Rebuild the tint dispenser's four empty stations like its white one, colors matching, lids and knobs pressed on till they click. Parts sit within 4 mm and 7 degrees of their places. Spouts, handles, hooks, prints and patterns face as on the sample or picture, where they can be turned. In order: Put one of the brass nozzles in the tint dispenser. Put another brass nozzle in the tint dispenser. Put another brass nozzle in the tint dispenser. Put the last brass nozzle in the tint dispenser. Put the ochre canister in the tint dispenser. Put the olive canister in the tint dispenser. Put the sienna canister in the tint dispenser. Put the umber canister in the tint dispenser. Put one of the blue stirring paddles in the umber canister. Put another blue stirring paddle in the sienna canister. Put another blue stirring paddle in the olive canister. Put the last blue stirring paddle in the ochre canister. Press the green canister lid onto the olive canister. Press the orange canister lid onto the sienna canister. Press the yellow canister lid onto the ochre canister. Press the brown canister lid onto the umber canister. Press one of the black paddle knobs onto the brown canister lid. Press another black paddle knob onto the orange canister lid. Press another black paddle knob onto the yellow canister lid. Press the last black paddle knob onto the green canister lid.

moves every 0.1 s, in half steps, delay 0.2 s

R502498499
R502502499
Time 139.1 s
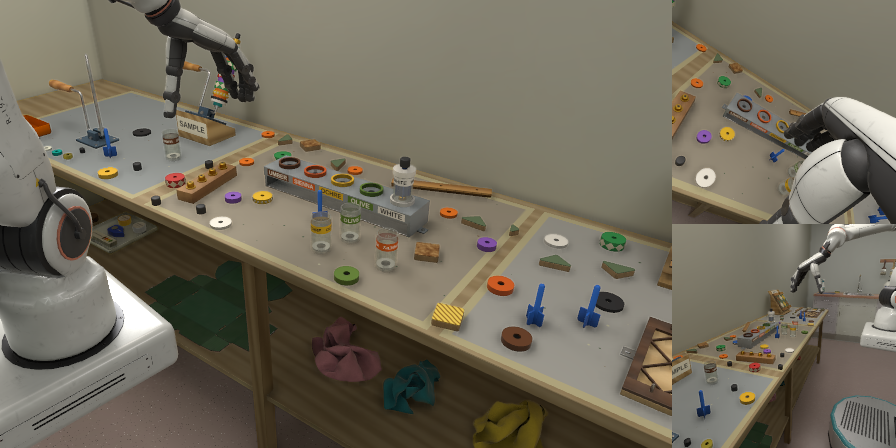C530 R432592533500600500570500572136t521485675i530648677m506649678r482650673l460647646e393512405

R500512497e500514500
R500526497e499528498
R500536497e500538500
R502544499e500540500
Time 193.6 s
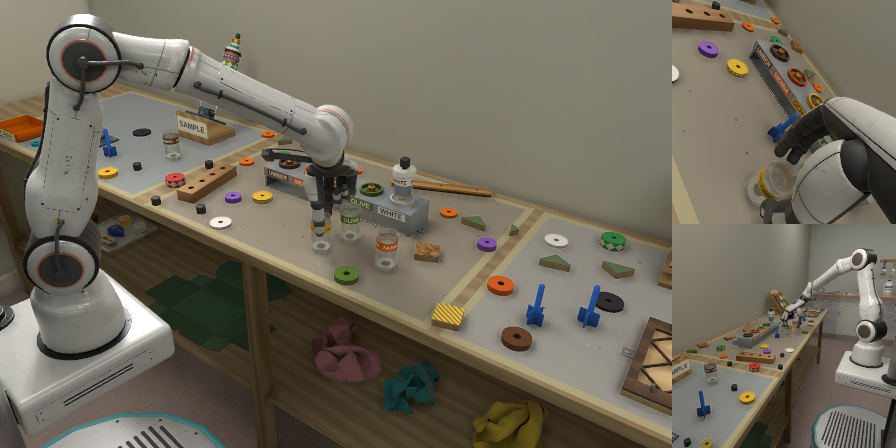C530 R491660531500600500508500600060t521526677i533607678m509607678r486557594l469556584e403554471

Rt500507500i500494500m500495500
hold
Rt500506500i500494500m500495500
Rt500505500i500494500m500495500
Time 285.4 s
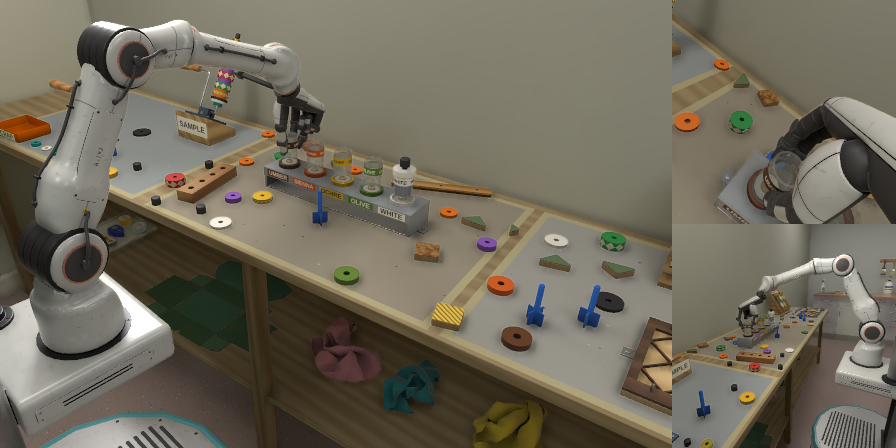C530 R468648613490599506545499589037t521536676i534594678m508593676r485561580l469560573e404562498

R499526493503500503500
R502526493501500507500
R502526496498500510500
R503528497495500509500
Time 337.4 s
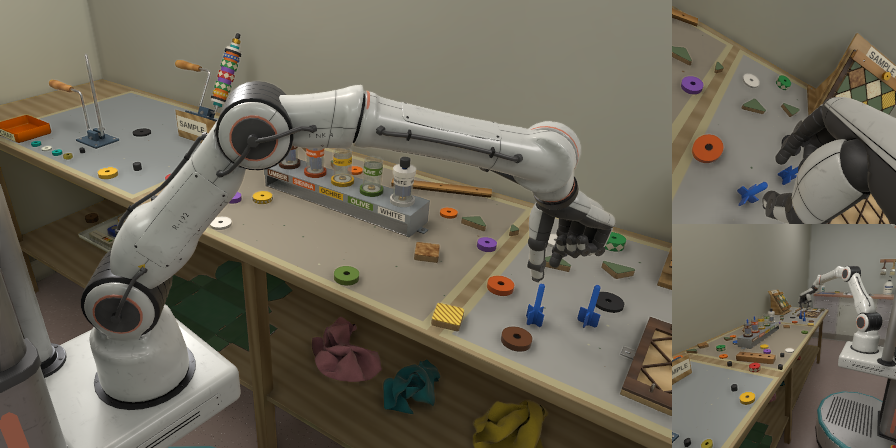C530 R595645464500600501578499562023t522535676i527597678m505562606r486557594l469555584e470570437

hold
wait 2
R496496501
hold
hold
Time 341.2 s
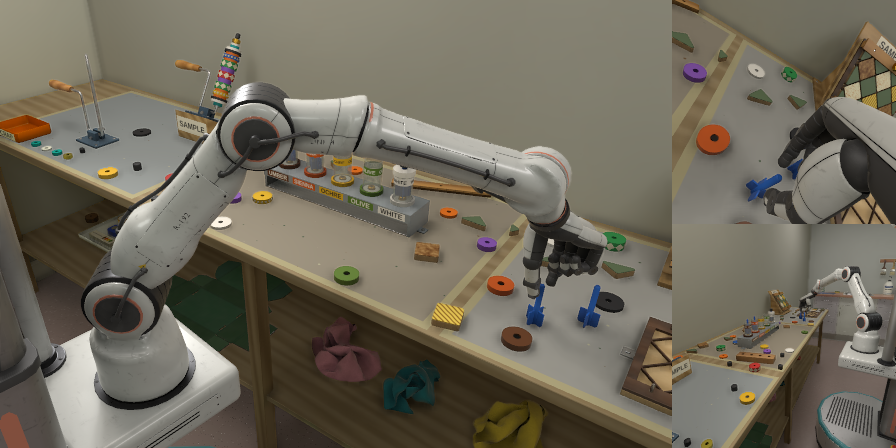C530 R595655464501600500579499562017t521539676i521594678m509561605r486557593l470555585e471570437

Rt500504500i500496500
Rt500504500i500495500
Ri500495500
Rt499504500i500495500
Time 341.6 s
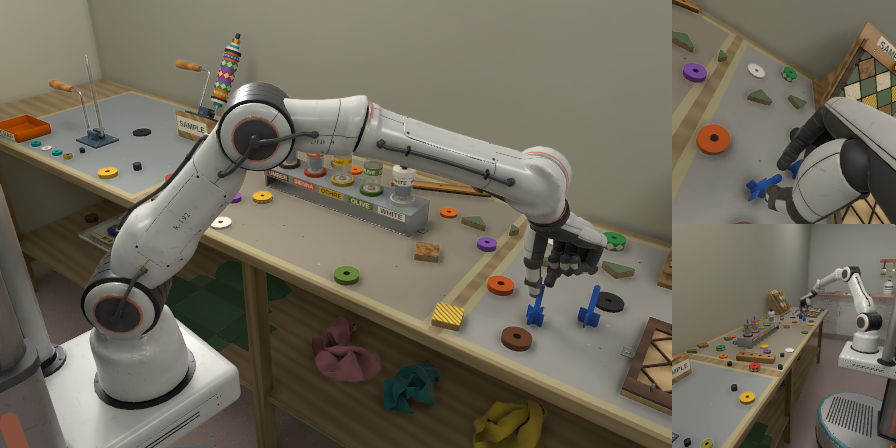C530 R595655464501600500579499562010t522544676i522589678m509561606r486557593l469555585e471570437

Rt500504500i501495500
Rt500504500i501495500
Rt500504500i501495500
Rt500504500i500495500
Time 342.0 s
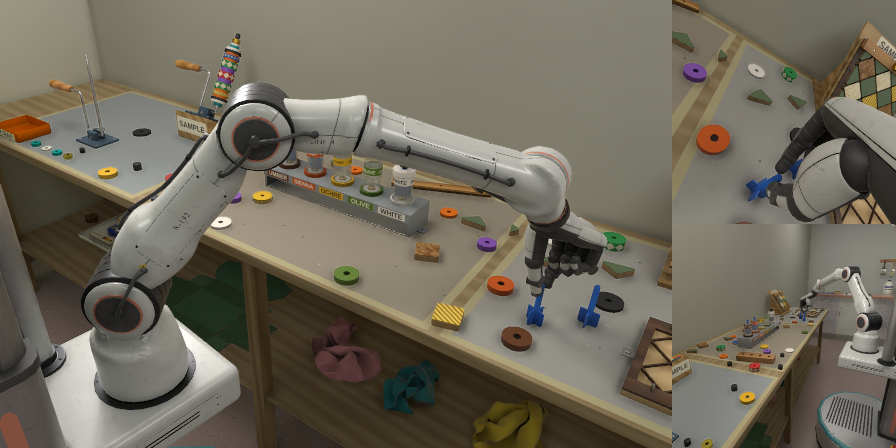C530 R595655464501600500579499562002t521549676i523583678m509562606r486557593l469555585e471570437

Rt500501500i500499500
Rt501505498i501495498m500500498r500500499l501500499
Rt501509497i502490496m500499495r500500496l501501496
Rt501512496i502488495
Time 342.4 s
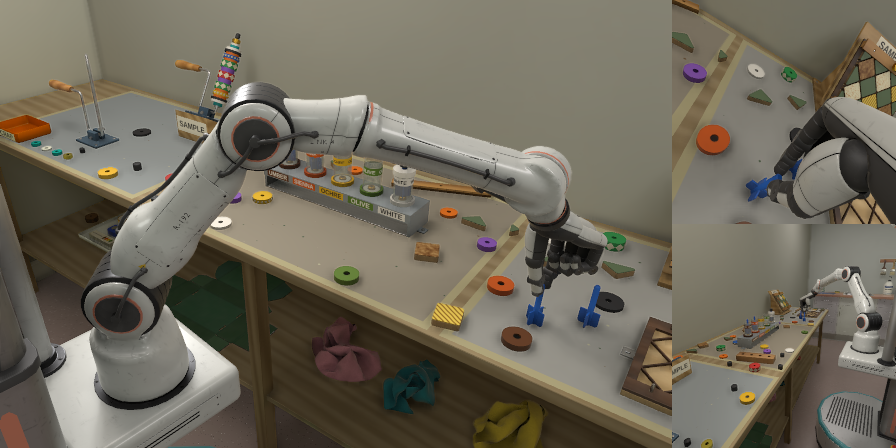C530 R595655464501600500579499562000t521550677i523580679m509562606r486557593l469555585e471570437

Rm500500495r500500496l501501496
Ri501489496m500500495r500500496l501501496
Rr500500496
Rm500500496r500501496l500501497
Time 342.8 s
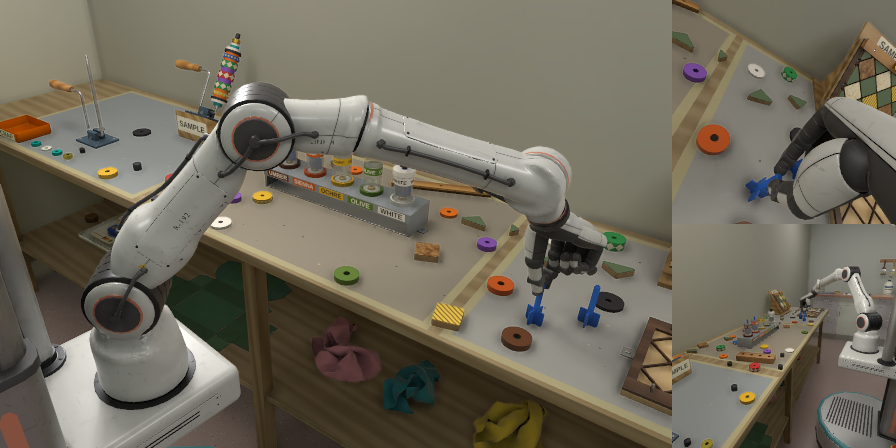C530 R595655464501600500579499562000t521552676i523579678m509561600r486557589l470557580e471570437

Rm500500496r500501496l500501497
R497484500
R496462501500498500500m500500496r500501496l500501497
R489438512500494500500
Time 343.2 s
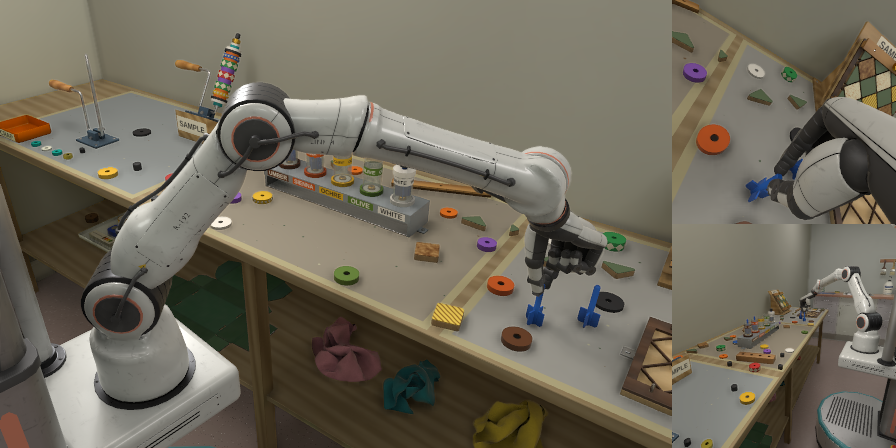C530 R595655464501600500579499562000t521552676i523579678m509562595r486558584l470558576e471570437

R479420528500488500500m500501497r499502498l500501497
R467414548500486500500
R455422562500488500500m500502498r499502499
R448434573500490500500
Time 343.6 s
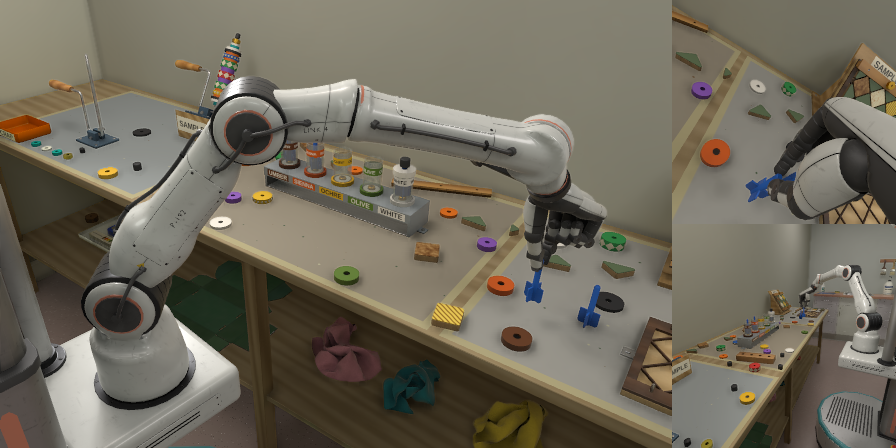C530 R592641469501600500575499566000t521552676i523579678m509562591r486559581l469559573e468568438

R445442578500490500500
R443450582500490503500
R441458583500492503500
R441462586501492502500
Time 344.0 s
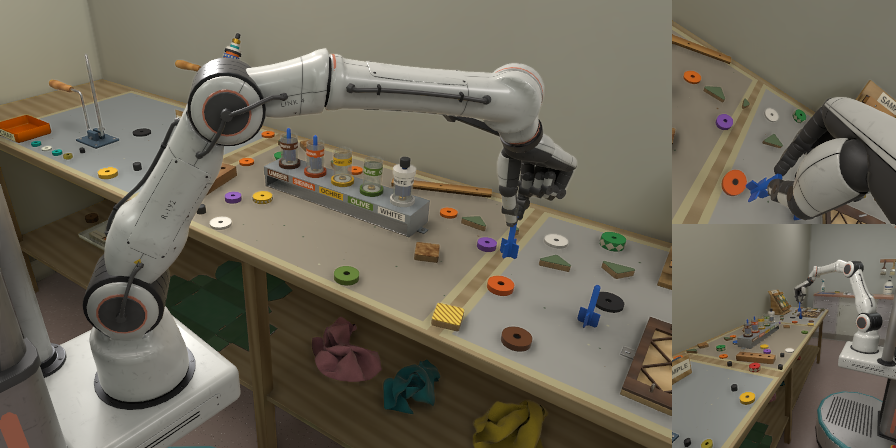C530 R581627485502600500569499572000t521552676i523579678m509564590r486560580l469559572e460563441

R440462585501492502500
R438464586500492500500
R438468586500492500500
R440468587501490502500
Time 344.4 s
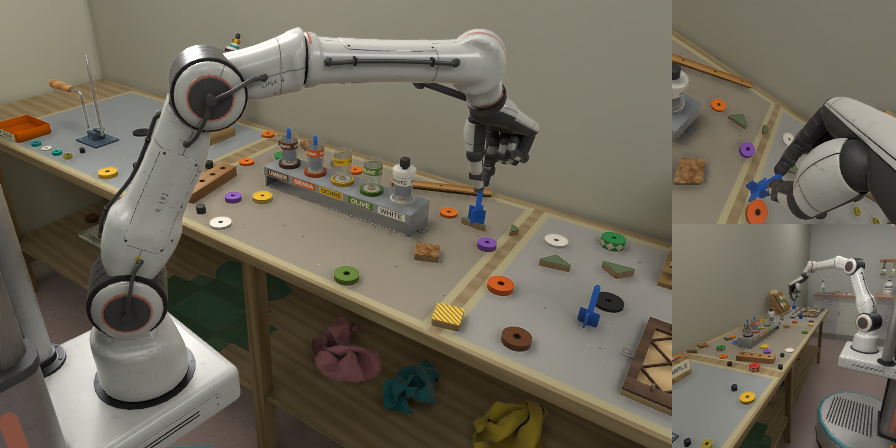C530 R569619503501600500565500576000t521552676i523579678m509564590r486560580l469559572e453560446

R440468587501490502500
R440468585503490500500
R438468586503490500500
R440470585500492500500
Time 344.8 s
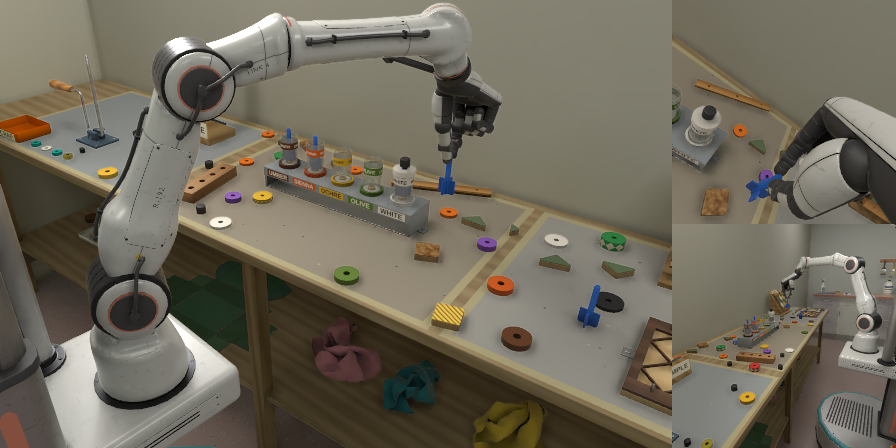C530 R556613523501600499560500580000t521552676i523579678m509564590r486560580l469559572e447558450

R440472587501492502500
R438476586501492502500
R440480585503492500500
R438486589503492500500
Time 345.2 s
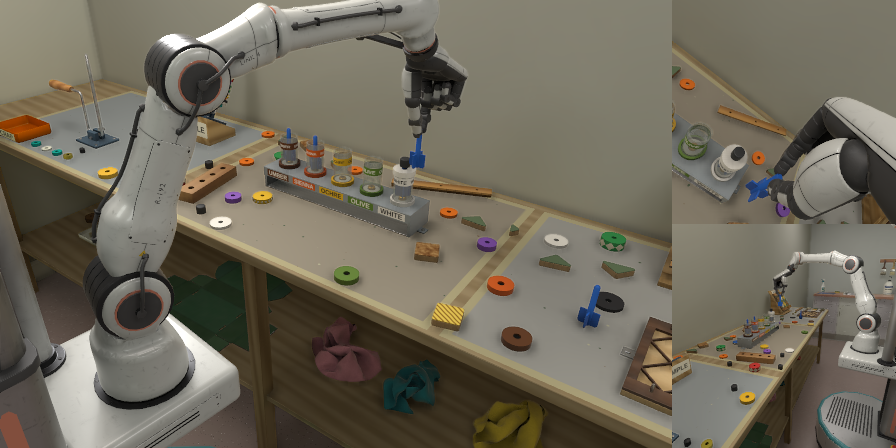C530 R543607542501600500554500584000t521552676i523579678m509564590r486560580l469559572e444558454

R438494589500490500500
R441512583500488500500
R446536577503490500500
R460548555503492500500
